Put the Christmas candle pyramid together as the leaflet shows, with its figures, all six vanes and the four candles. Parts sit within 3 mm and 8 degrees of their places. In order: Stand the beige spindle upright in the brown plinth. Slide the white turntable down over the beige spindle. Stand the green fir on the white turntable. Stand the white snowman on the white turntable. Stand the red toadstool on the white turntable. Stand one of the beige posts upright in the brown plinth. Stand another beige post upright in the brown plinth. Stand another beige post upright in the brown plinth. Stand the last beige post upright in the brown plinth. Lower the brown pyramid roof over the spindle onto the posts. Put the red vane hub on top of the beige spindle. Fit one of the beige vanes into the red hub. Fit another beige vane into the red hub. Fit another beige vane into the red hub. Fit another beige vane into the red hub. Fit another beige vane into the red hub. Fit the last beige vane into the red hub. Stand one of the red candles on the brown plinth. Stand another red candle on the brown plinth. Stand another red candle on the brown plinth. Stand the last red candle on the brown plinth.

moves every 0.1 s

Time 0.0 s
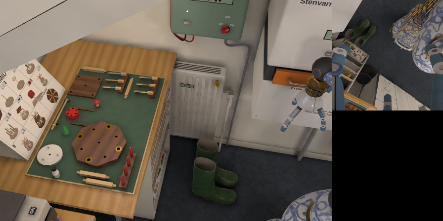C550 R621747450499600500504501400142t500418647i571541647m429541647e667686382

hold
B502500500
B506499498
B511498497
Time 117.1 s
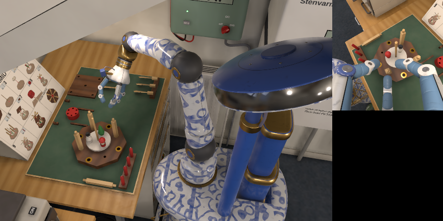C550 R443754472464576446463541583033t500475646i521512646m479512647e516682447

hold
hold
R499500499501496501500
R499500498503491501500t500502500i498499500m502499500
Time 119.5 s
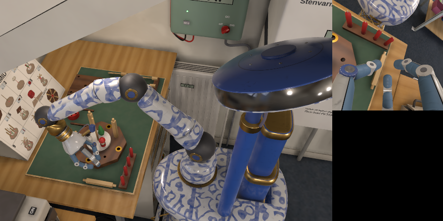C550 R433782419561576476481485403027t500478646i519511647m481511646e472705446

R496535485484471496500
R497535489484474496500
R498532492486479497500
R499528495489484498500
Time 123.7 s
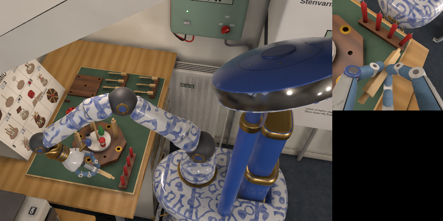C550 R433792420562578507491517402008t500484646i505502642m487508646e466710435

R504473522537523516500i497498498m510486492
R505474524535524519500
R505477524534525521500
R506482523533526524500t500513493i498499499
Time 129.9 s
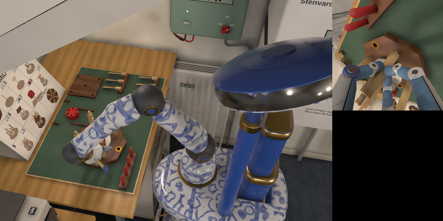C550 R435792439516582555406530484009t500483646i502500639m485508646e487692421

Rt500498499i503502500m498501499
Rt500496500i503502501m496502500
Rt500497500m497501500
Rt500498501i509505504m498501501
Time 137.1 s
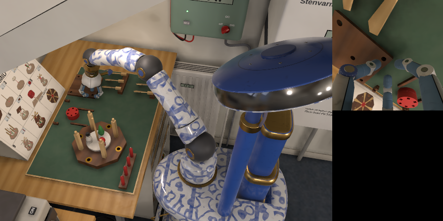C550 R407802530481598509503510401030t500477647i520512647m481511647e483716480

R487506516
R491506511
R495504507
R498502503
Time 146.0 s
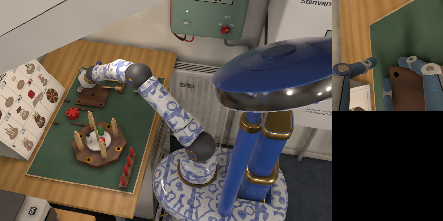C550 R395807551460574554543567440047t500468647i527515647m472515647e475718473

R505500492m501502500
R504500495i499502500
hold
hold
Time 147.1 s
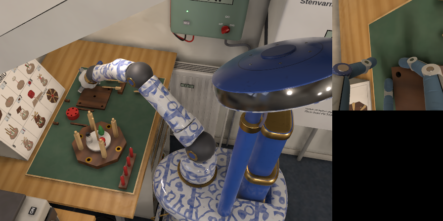C550 R397804549461575553543566439047t500468647i526517647m473518647e476716472

R503480497487510500500i501499500m499498500
R507479490480516499500
R513483480474522497500i500499500
R518490472471526496500
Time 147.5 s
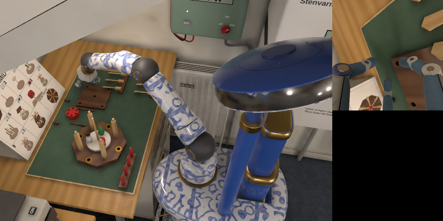C550 R400796545473588539529547416048t500468647i528516647m473516647e481715477

R521499469471529494500
R520507470473529491500
R514513477477525491500
R509517485483520492500
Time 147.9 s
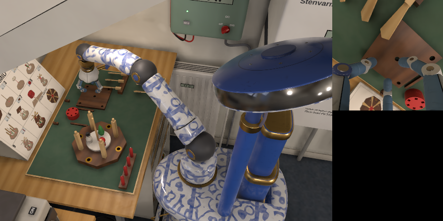C550 R409799533493599511496511401047t500468647i527516647m473516647e478721480

R506515493490512494500
R503510497495505497500
R501504500
hold
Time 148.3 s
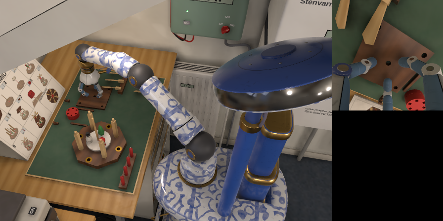C550 R410803531499600503485502401047t500468647i527516647m473516647e476727482

R500501500
hold
hold
Rt500488502i510506502m490506502
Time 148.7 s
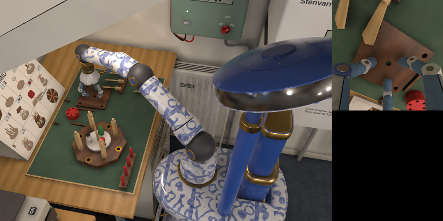C550 R410803531499600502485502401047t500468647i527516647m473516647e476728482

Rt500462501i533519501m467519501
Rt500442492i555531491m445531491
Rt500440480i554531481m446531481
Ri537521480m463521480
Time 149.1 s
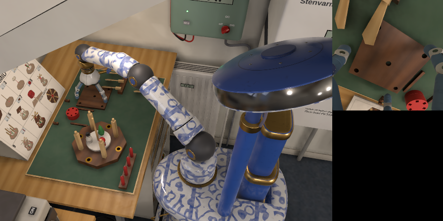C550 R410803531499600502485502401142t500410641i578545642m422545642e476728482

Rt500481487
Ri507504494m493504494
hold
Rt500499498
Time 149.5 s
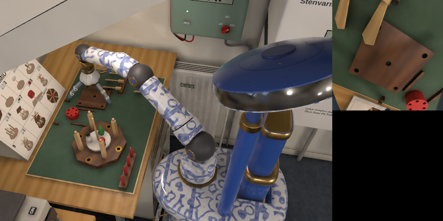C550 R410803531499600502485502401142t500391628i595555629m405555629e476727482

Rt500503502i497499502m502499502
R500503500500501500500t500508507i492495506m508495506
R500507500t500512510i489494508m511494508
R501514500t500501500i498499501m501500500
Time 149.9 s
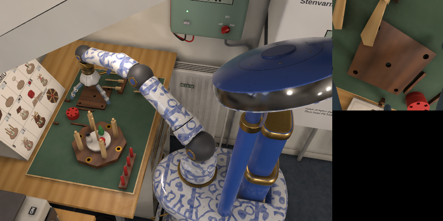C550 R410805531499600502484502401142t500400635i587550635m413550635e475728482

R501517500t500505502i493496504m506497503
R500514500t500503502i500500499m500500499
R500508500t500503503i497498502m503498502
R500503500t500502502m502499502
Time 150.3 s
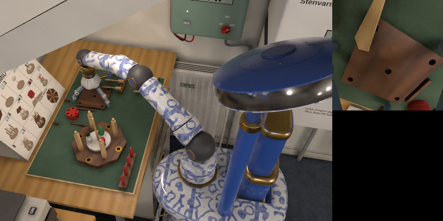C550 R411810531499600502484502401142t500402636i584549636m415549636e475730482

Rt500503502i492495506m509495506
Rt500501501i500500501m501499501
Rt500503503i497499503m503498503
Rt500503503i497498503m502499502
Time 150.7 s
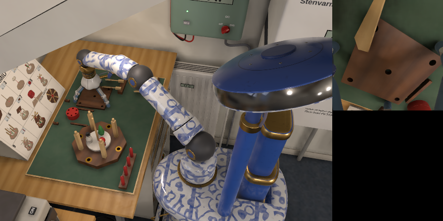C550 R411810531499600502484502401142t500405639i581547640m419547639e475730483

Rt500505504i495497504m504498503
Rt500506503i495497503m504498503
R500500500t500506503i495497503m504498503
Ri495497504m504498503
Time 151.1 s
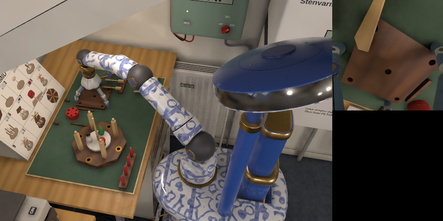C550 R411810531499600502484502401142t500412643i578545642m422545642e475730483

R500500500500500499500i499500500m501500500
Rt500502501
R500501500500500500500t500502502
Rt500502502m500499500
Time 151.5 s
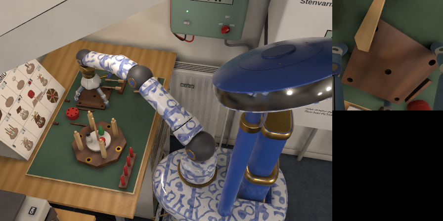C550 R411810531500600502484502401142t500414644i578545642m422545642e475730483

Rt500503502i501500500m499500500
Rt500504502
hold
Rt500503501
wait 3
Rt500499499i496498502m504498502
Rt500507502i486493506m513493506
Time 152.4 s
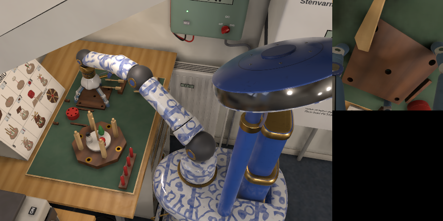C550 R411810531500600503484503401142t500416646i578545642m421545642e475730482

Rt500515504i477487508m523487508
Rt500518505i473485509m526485509
hold
Ri474490507m526490507
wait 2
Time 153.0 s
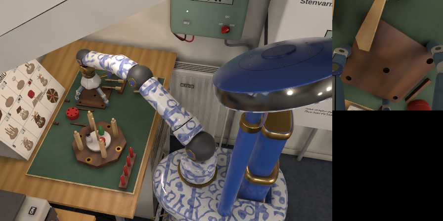C550 R411810531500600503484503401142t500422648i575539644m424540644e475730482

R500500500
R500499500
R499498500
R498496498499500501500
R495495496497500503500
R492494494496500504500i473491507m526492507
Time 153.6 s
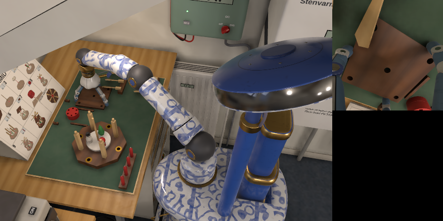C550 R409809530498600501484500401142t500424648i575539644m425539644e475730483

R490494492496500505500
R489493491496500505500
R490492491496500506500
R489493492496500506500t500510502i472492507m527492507
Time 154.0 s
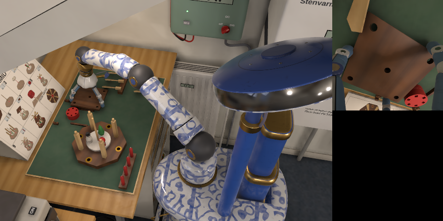C550 R406806527493600496484494401142t500424648i575539644m425540644e476729483

R491494493496500505500
R494496495497500503500
R497495498
R499492499
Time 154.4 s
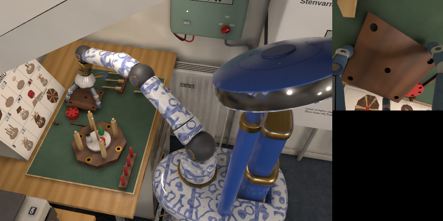C550 R402804524487599491485489402142t500424648i575540644m425540644e476729483

R501483496500501500500i472492507m528493507
R503473492501502499500
R506462483501502498500i472493507
R509456474501503497500m528493507
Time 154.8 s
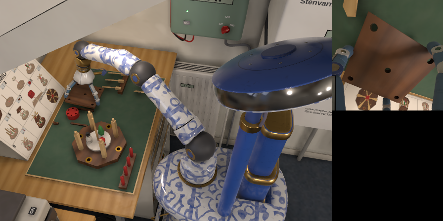C550 R404794520488599492483490402142t500425648i575540644m425540644e478722480

R512452465501503497500t500509502
R514453458501503497500i472493507m528493507
R515454453501502497500
R517456450501502497500
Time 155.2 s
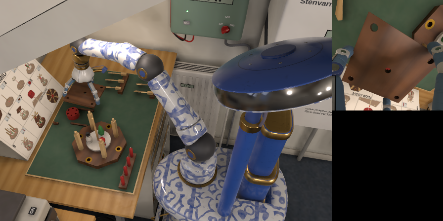C550 R409777507490599494478492403142t500425648i575540644m425541644e486703469

R517459449501503497500t500508502i471494507m528493507
R517461448501503497500
R518464445501503496500
R519467444501503496500m528494507
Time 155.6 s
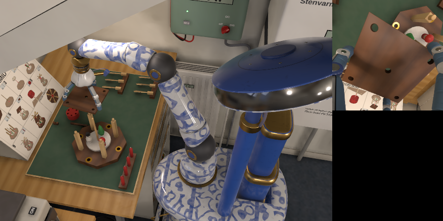C550 R417761486493600498474496403142t500425648i575541644m425541644e497690454

R518477447501503496500
R516486451501503496500m529494507
R512499462501503496500t500507501i471493507
R508508474501503497500
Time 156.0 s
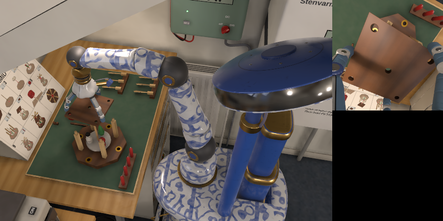C550 R426753464498600501469500405142t500425648i575541644m425541644e505684443

R505510486t500506501
R502507494
R501504499500500499500
Ri470494507
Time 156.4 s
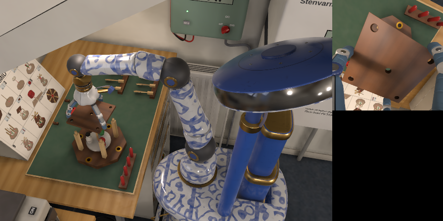C550 R427757460500600502468502405142t500425648i575541644m425541644e506684442

R500500500
hold
Rt500505501
R500501501m530494507
R500502501
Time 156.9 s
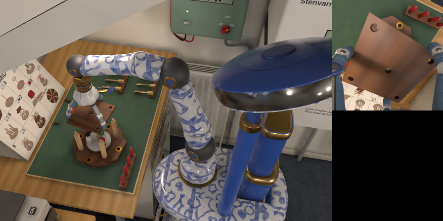C550 R427757460500600502468502405142t500425648i575541644m425541644e506684442

R500505501
R500507500
R500508500
R500509500
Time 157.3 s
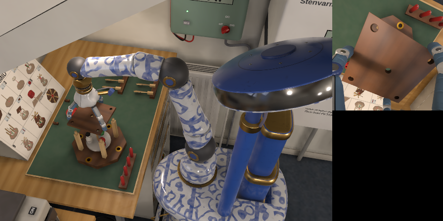C550 R427760460500600502468502405142t500425648i575541644m425541644e505684442

R500511500t500504501i469494507
R500514500
R501518500
R501521500
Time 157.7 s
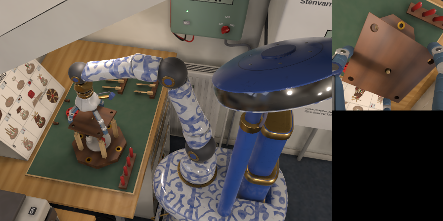C550 R427766460500600502468502405142t500425648i575541644m425541644e504684443

R501516500
R500510500m531495507
R500504500
hold
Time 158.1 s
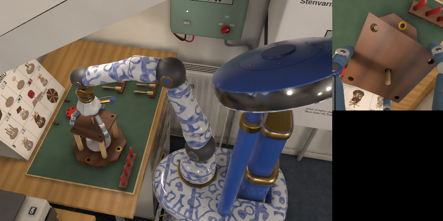C550 R427772460500600502468502405142t500425648i575541644m425541644e503685443

Rt500503501i469495507
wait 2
R501501500
R501502499
R500503499i468495507
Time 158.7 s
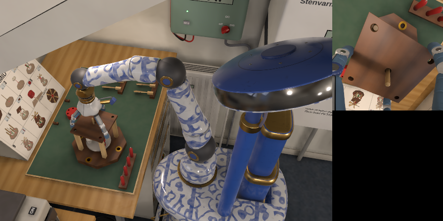C550 R427772460500600502468502405142t500425648i575541644m425541644e503685443

R500503500
R500504500
R501504500t500503501
R500505500
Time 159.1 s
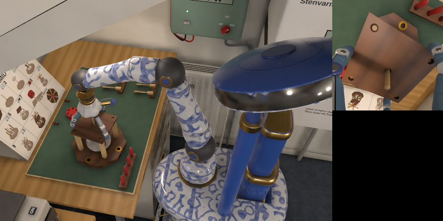C550 R427774460500600502468502405142t500425648i575541644m425541644e503685444

R500505500
R500505500t500502500
R500504500
R500502500
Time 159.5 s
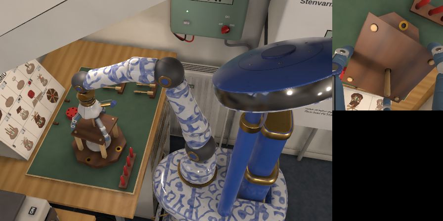C550 R427776460500600502468502405142t500424648i575541644m425541644e502685444

hold
hold
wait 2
R500501500t500501500i485495505m514496505
Rt500500501i500500501m500500501
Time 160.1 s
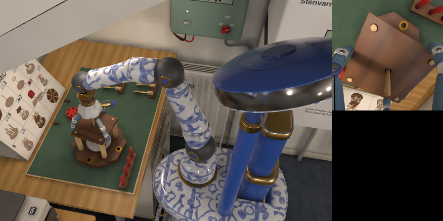C550 R427776460500600502468502405142t500424648i577541644m423542643e502685444

Rt500499500i501501499m499501499
Rt500498500i501501499m499501499
Rt500497500i501501499m499501499
Rt500497499i502502498m499502498
Rt500487492i507506493m493506493
Rt500485492m492506493
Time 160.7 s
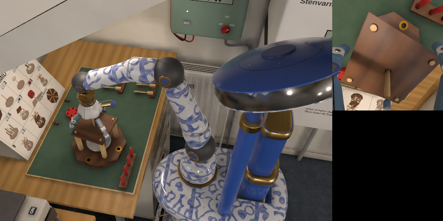C550 R427776460500600502468502405142t500414643i581545639m419546639e502685444

Rt500488493i504504496m494505495
Ri500501500m498502499
Rm501500502
Rm503499503
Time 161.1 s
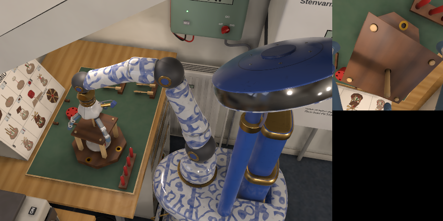C550 R427776460500600502468502405142t500405638i583547638m415549637e502685444

R500498500
R500495500m502499501
R500489500
R500482500
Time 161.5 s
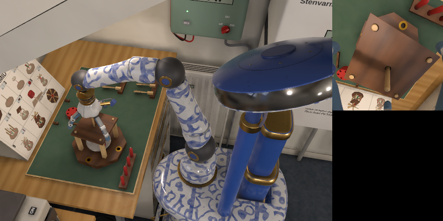C550 R427773460500600502468502405142t500405638i582547638m418547639e502685444

R498476502499498500500t500504503i497498503m506497504
R496470505499496500500t500510507i492496507m510494508
R492469510500494500500t500510507i491495507m510494507
R488471515500492500500t500510505i489494506m510494505
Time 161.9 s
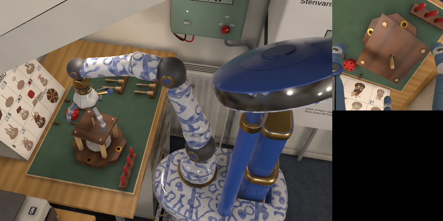C550 R425761463500600501474501403142t500415645i575543644m427542645e503685444

R483478521500491500500t500509502i488493503m512493502
R480485525500491500500t500507501i490494502
R477493528500492500500t500504500i491495500m510494500
R476500530500492500500t500504500i490494500m510494500
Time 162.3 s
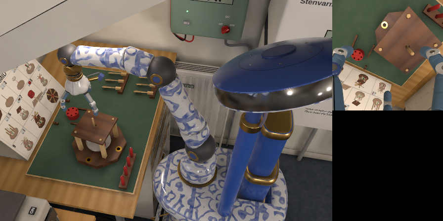C550 R416755473500600501486501401128t500424647i562535647m440534647e495689449

R475507531500493500500t500507500i490494500m510494500
R476512530500493501500t500510500i490494500m510494500
R477517528500493501500t500510500i490494500m510494500
R478520528500493501500t500509500i490494500m510494500
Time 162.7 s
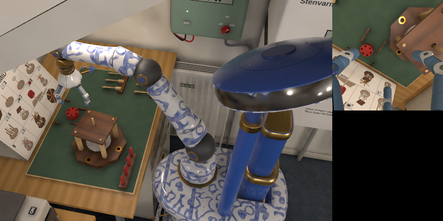C550 R405761485500600500497500400101t500436647i549528647m453527647e484699458

R478523526500494501500t500508500i490494500m510494500
R480526524500494501500t500509500i490494500m509495500
R481529522501494501500t500509500i496498500m504498500
R483531521501494501500t500510500i496498500m504498500
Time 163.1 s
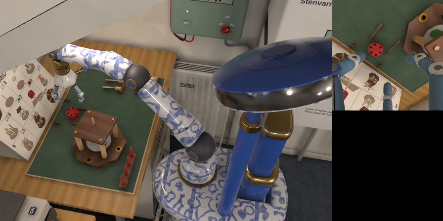C550 R398770493499600500504500400080t500445647i540523647m462522647e474712464

R485532518501494501500t500509500i497498500m502499500
R487534515500494501500i499500500m501500500
R489536512500495500500t500504499i492496498m507496498
R492537510500495500500t500502500i499499500m501500500
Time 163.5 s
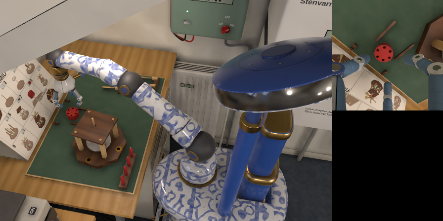C550 R392786500500600499514499401067t500455647i535520646m466520646e467724468

R494536507501495501500t500503500i497498500m503498500
R496532504501496501500t500503500i502501501m497501501
R498524502m498501500
R499516501500499500500
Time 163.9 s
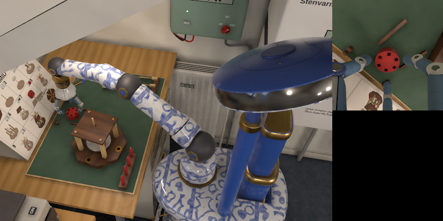C550 R390798501499600500518500402067t500458647i535520647m465520647e465730470

R500508501
hold
hold
hold
hold
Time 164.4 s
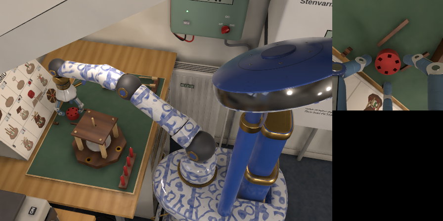C550 R390800502499600500518500402067t500458647i536521647m464521647e465730470

R500503499500499500500
R500507499
R500513499
R500516500
